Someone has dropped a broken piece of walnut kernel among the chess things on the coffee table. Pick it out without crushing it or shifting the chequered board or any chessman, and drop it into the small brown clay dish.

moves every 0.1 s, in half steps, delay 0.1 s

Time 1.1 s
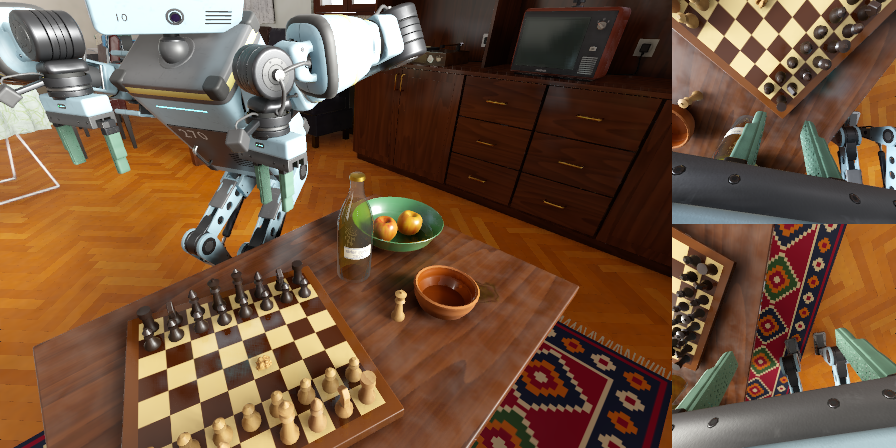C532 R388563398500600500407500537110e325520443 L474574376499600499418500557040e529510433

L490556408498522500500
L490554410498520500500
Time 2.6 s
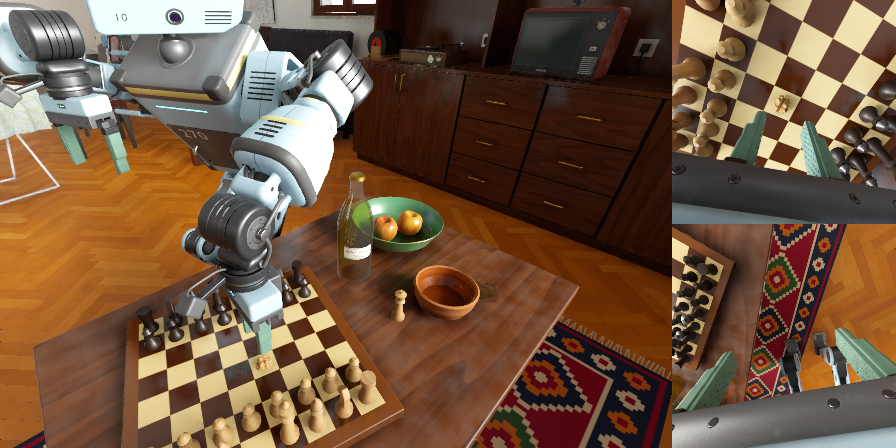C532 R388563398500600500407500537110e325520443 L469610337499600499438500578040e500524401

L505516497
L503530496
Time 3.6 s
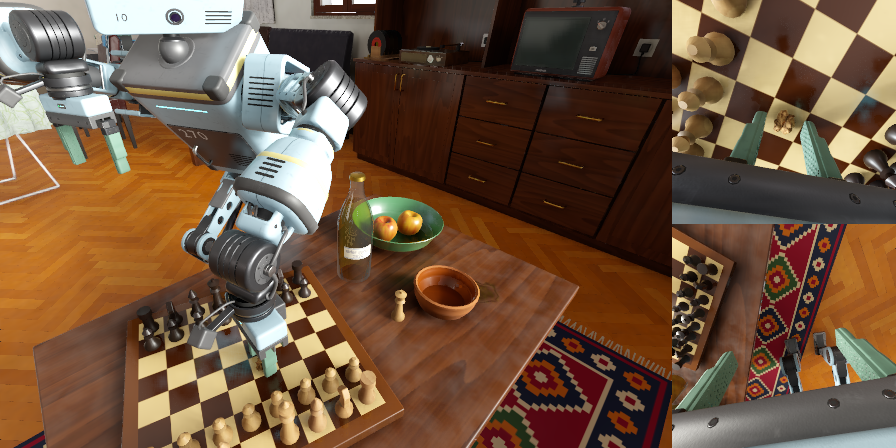C532 R388563398500600500407500537110e325520443 L470624336499600499438500578040e498531398

hold
L500500500500500500497
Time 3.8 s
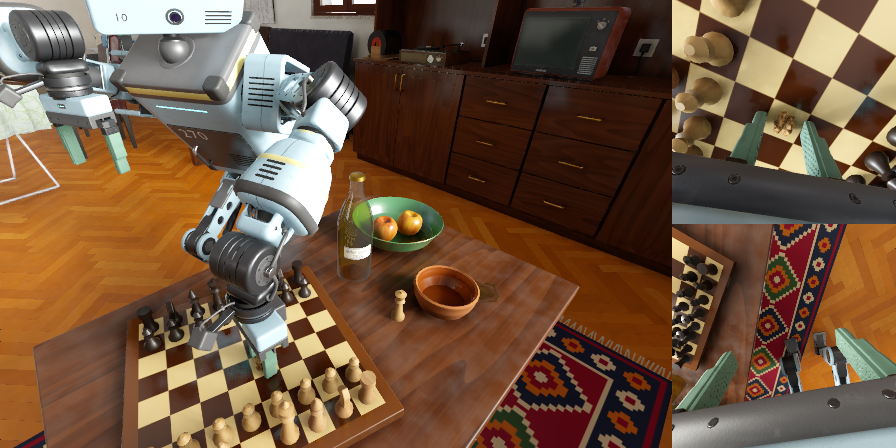C532 R388563398500600500407500537110e325520443 L470625336499600499438500578040e498532398

L500500500500500500496
hold
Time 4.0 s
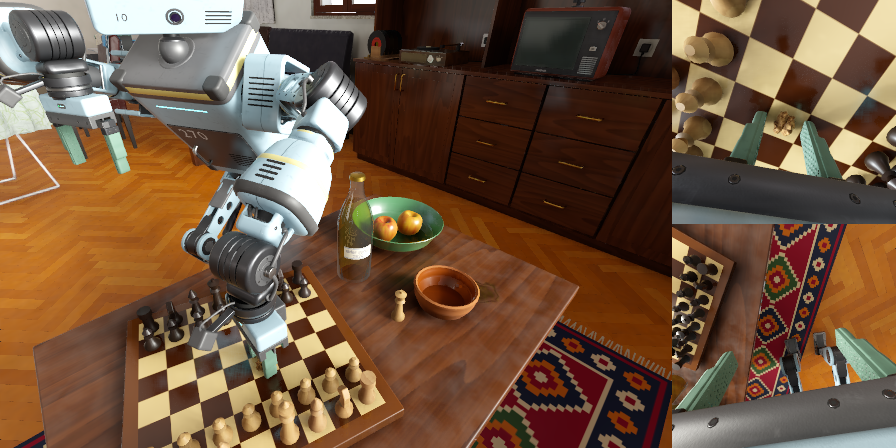C532 R388563398500600500407500537110e325520443 L470625336499600499438500578039e498532398

L500500500500500500497
hold
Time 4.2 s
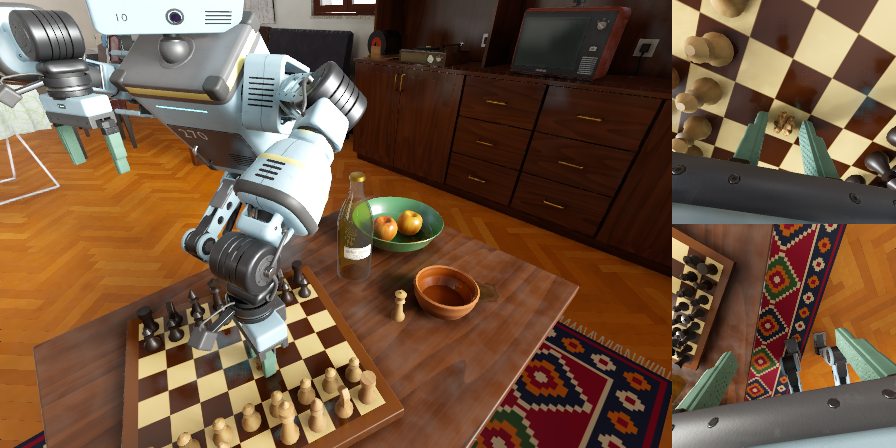C532 R388563398500600500407500537110e325520443 L470625336499600499438500578036e498532398

L500500500500500500497
hold
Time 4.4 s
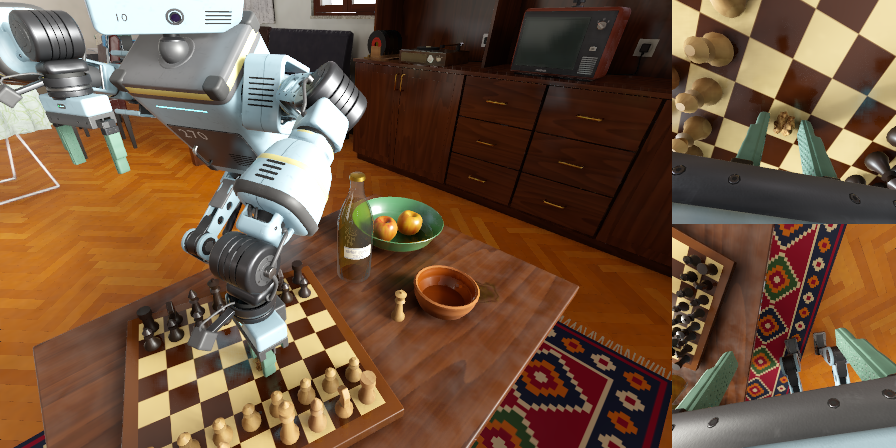C532 R388563398500600500407500537110e325520443 L470625336499600499438500578033e498532398

L500500500500500500497
hold
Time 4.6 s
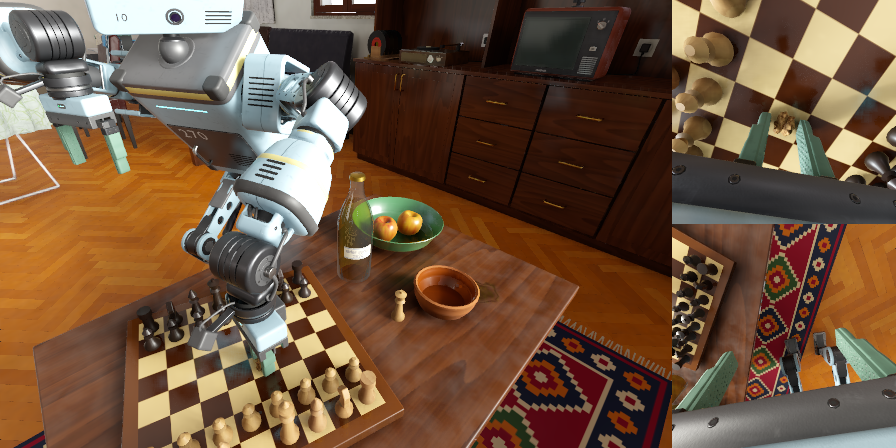C532 R388563398500600500407500537110e325520443 L470625336499600499438500578030e498532398

L500500500500500500497
hold
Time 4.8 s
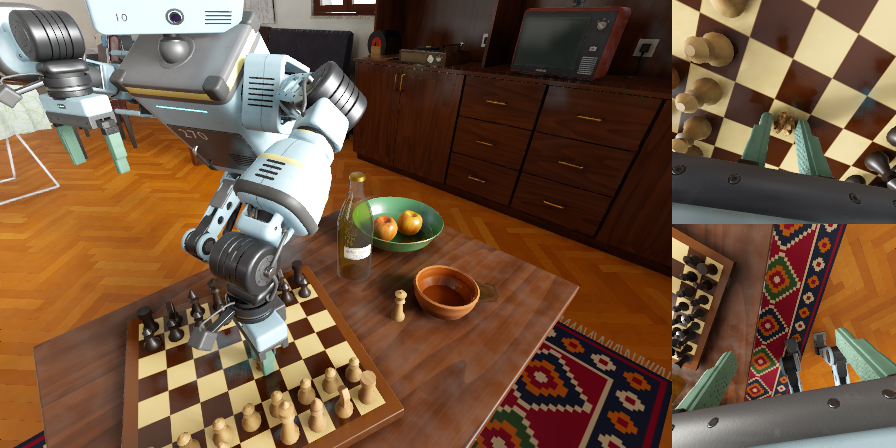C532 R388563398500600500407500537110e325520443 L470625336499600499438500578027e498532398

L500500500500500500497
hold
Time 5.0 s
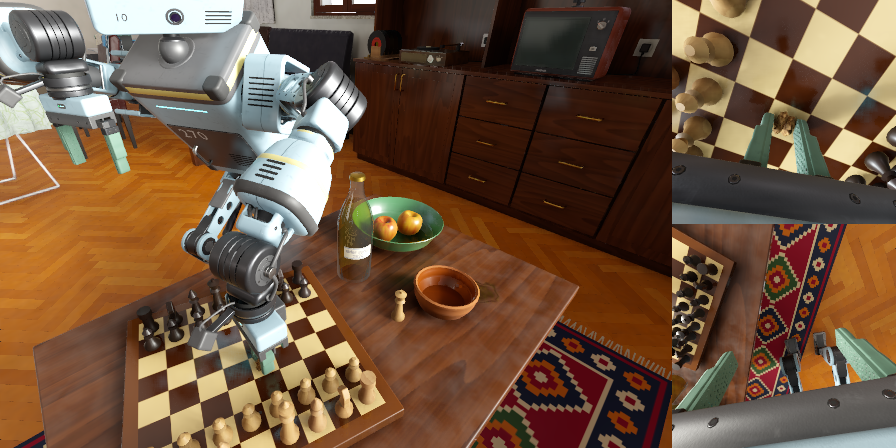C532 R388563398500600500407500537110e325520443 L470625336499600499438500578024e498532398

L500500500500500500497
hold
hold
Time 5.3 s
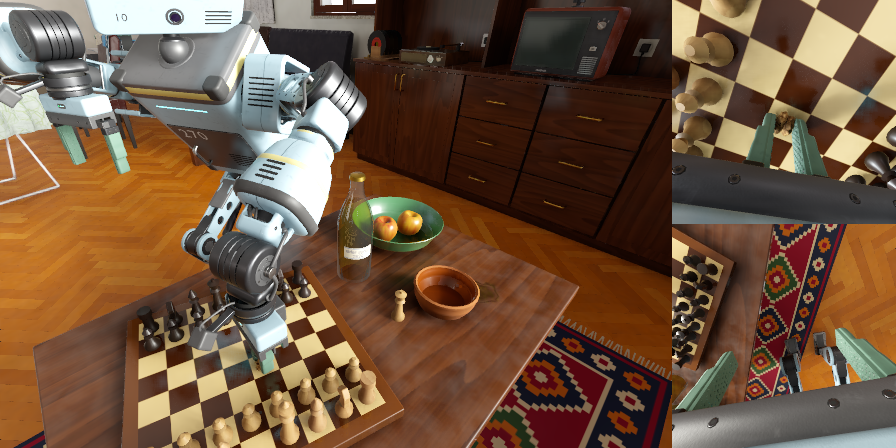C532 R388563398500600500407500537110e325520443 L470625336499600499438500578020e498532398

L500500500500500500496
L500500500500500500509
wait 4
L500490500
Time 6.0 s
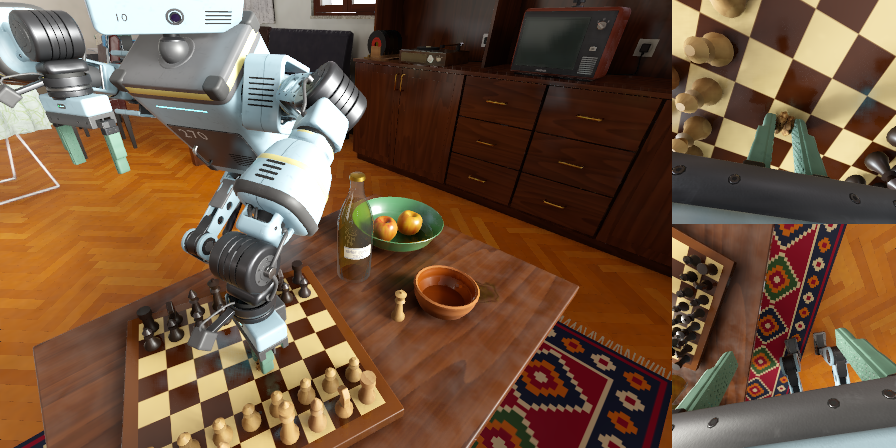C532 R388563398500600500407500537110e325520443 L470625336499600499438500578020e498532398

L502476500
L502456500
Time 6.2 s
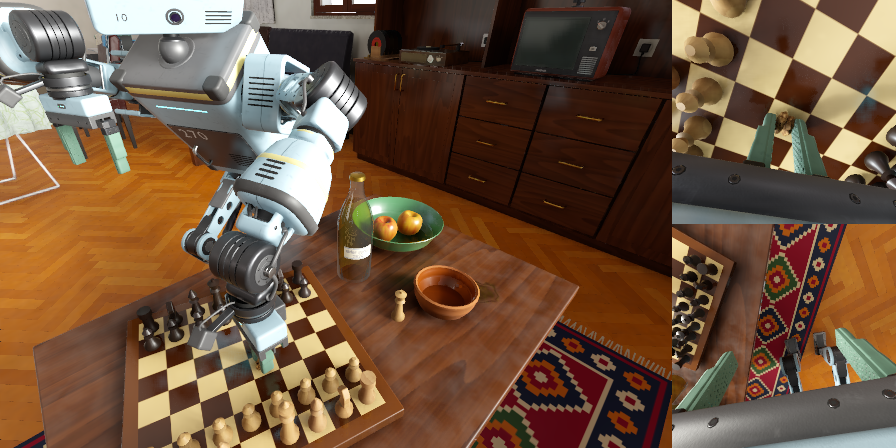C532 R388563398500600500407500537110e325520443 L470624336499600499438500578020e498531398

L504438501
L515420507e518454520
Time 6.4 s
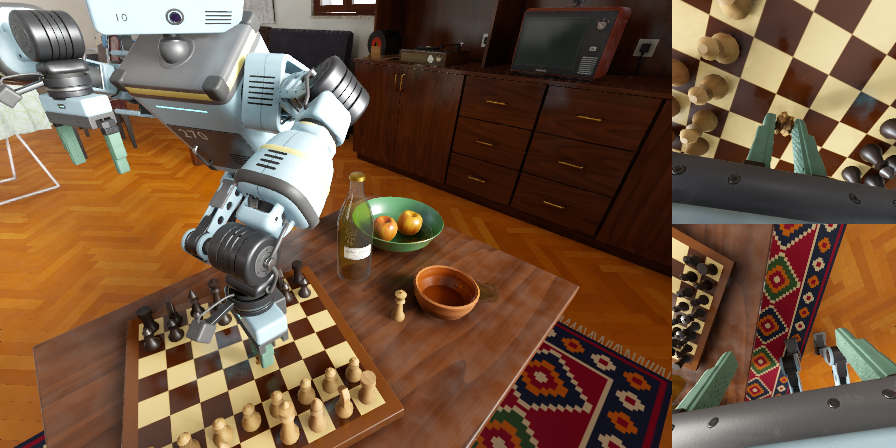C532 R388563398500600500407500537110e325520443 L470620336499600499438500578020e499529399

L530410512e532452531
L553420519
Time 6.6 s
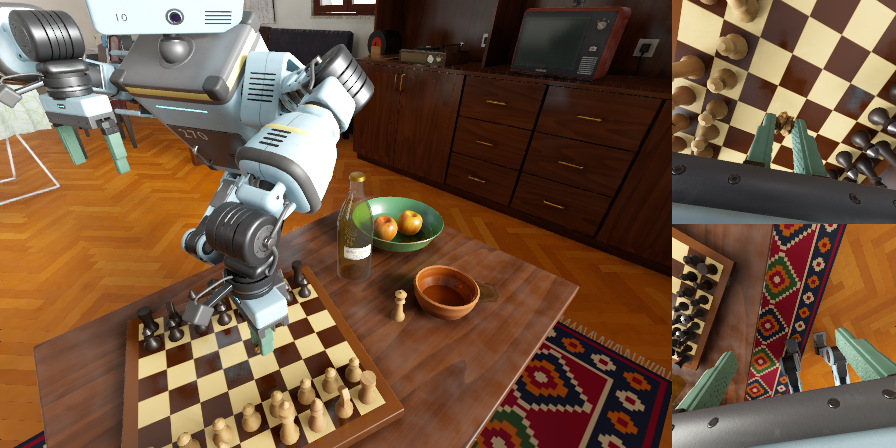C532 R388563398500600500407500537110e325520443 L472611337499600499438500578020e501524401

L577440524
L592464527
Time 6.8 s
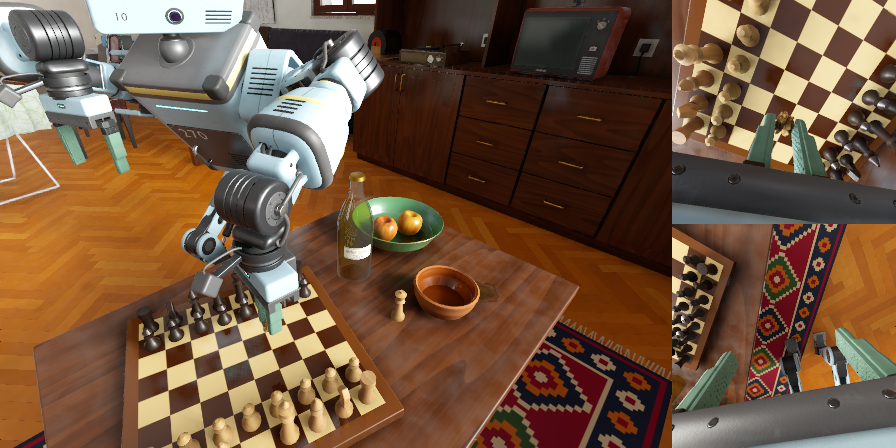C532 R388563398500600500407500537110e325520443 L477602339499600499438500578020e507520406

L598480528
L603492527
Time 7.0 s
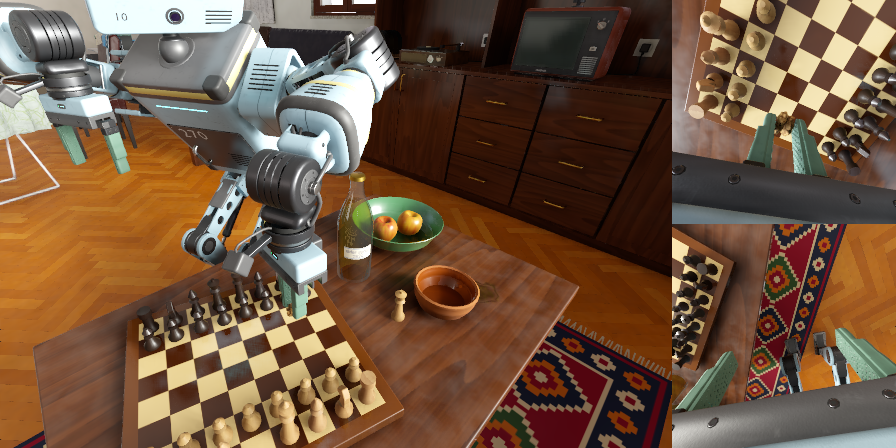C532 R388563398500600500407500537110e325520443 L487597342499600499438500578020e515519411

L603498527
L603504527
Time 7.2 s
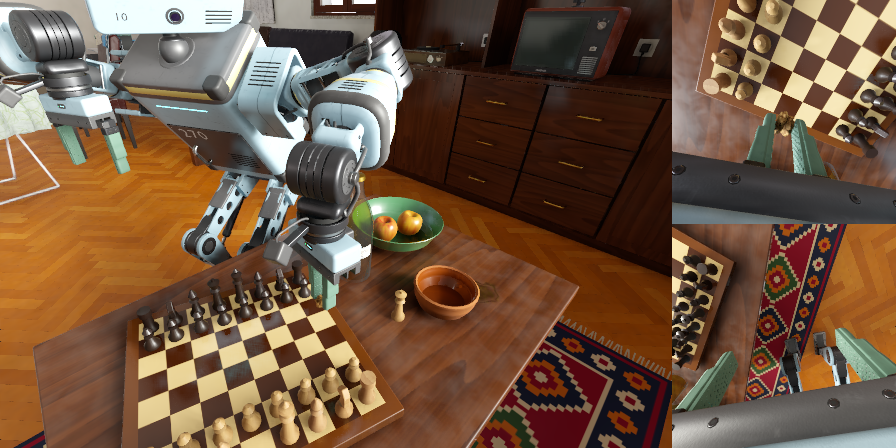C532 R388563398500600500407500537110e325520443 L499596345499600499438500578020e522521417

L602506529
L602508531
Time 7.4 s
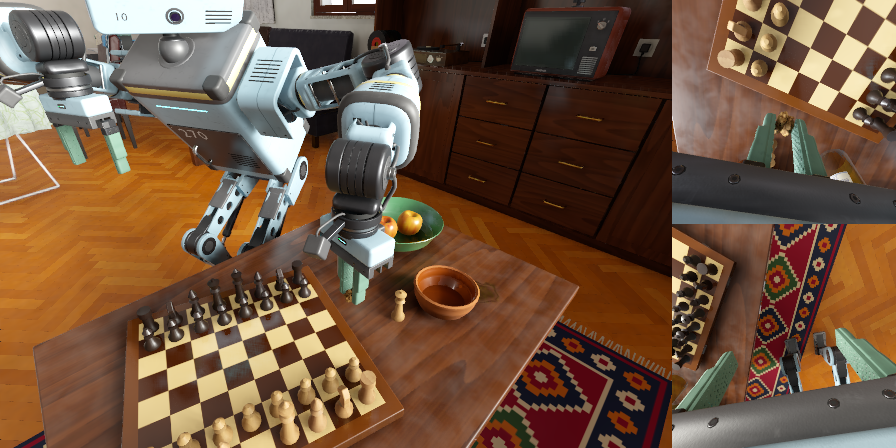C532 R388563398500600500407500537110e325520443 L510596348499600499438500578020e528525422

L602512533
L600518539500500498500
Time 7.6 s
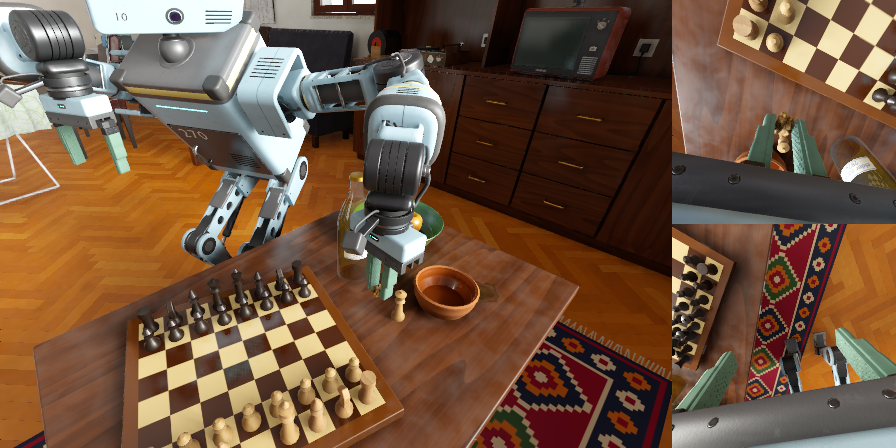C532 R388563398500600500407500537110e325520443 L522597352499600499438500578020e533530427

L596522542498502498500
L583526543
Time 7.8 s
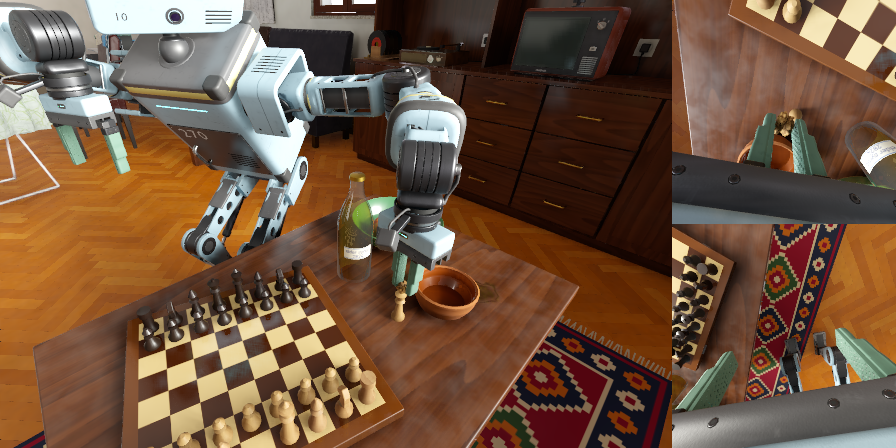C532 R388563398500600500407500537110e325520443 L533599356499600500438500578020e538538433

L572532545e509612538
L569538555e505580544
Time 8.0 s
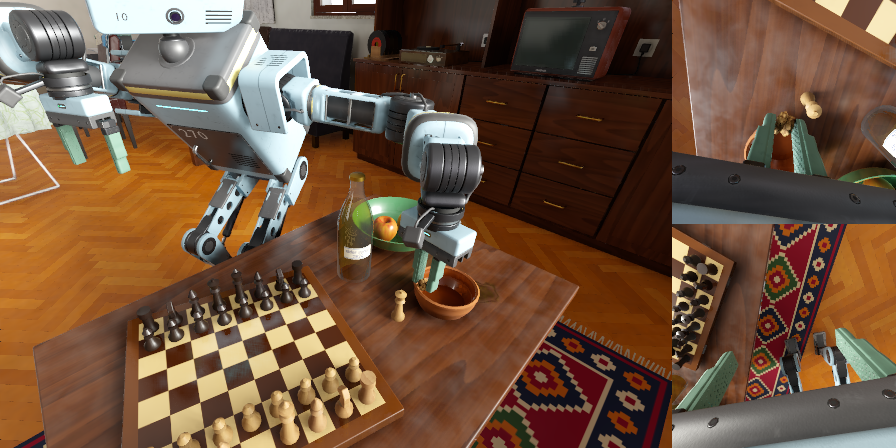C532 R388563398500600500407500537110e325520443 L542602361499600499439500579020e541553438

L565540562e504566550
L552540557500498498500
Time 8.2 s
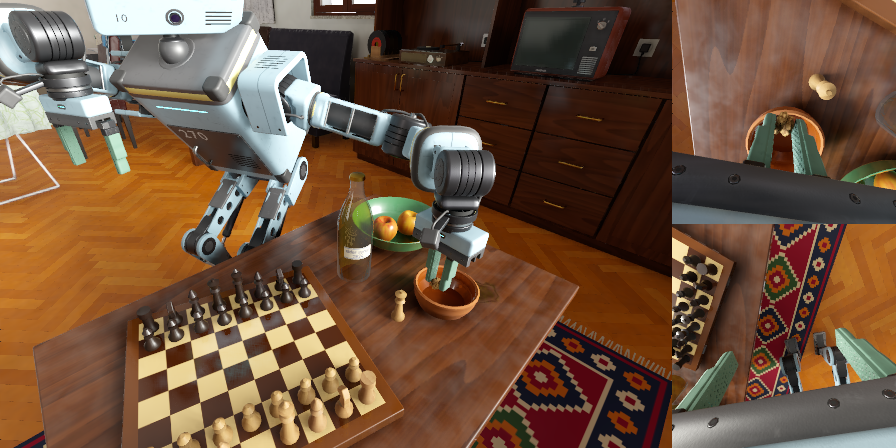C532 R388563398500600500407500537110e325520443 L549607367499600499439500579020e541563443

L537538548
L523526535
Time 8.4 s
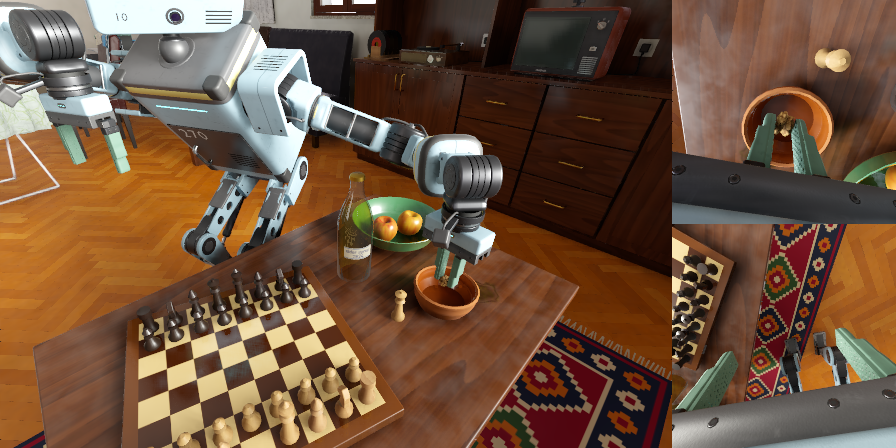C532 R388563398500600500407500537110e325520443 L555611373499600499438500579020e542569448

L516516524
L508508512
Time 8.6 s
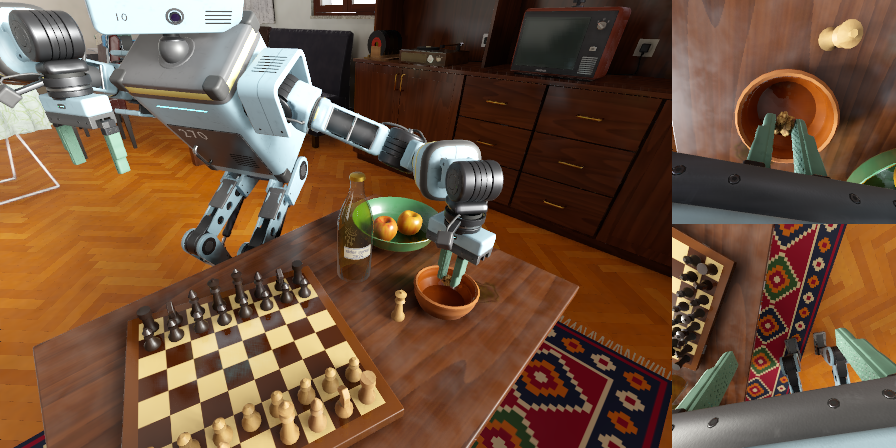C532 R388563398500600500407500537110e325520443 L558615378499600500438500578020e542573452

hold
L500500500
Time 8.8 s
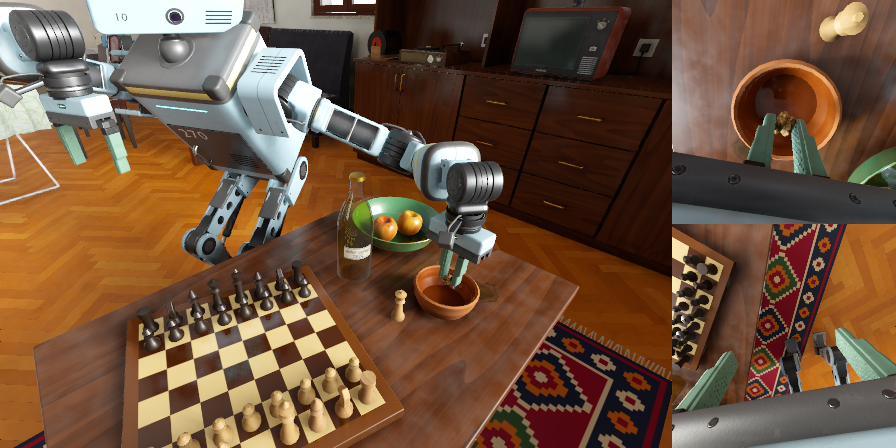C532 R388563398500600500407500537110e325520443 L559616379499600500438500578020e542574453

hold
hold
L500508500
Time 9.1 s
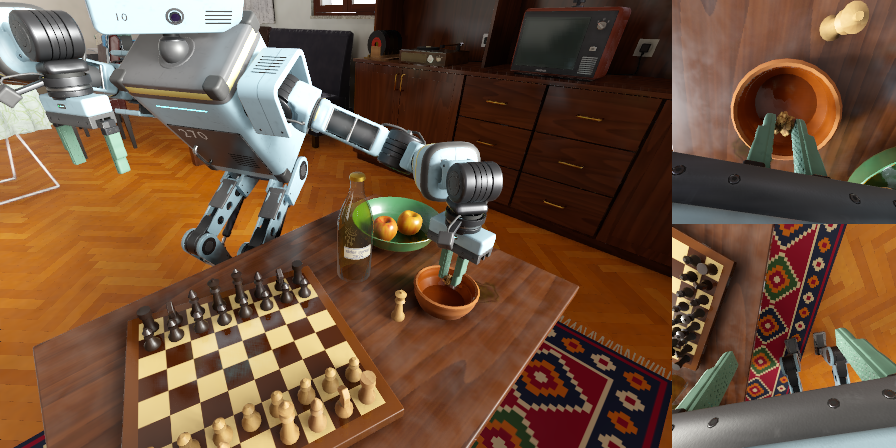C532 R388563398500600500407500537110e325520443 L559616379500600500438500578020e542574453

L498520502
L497536504
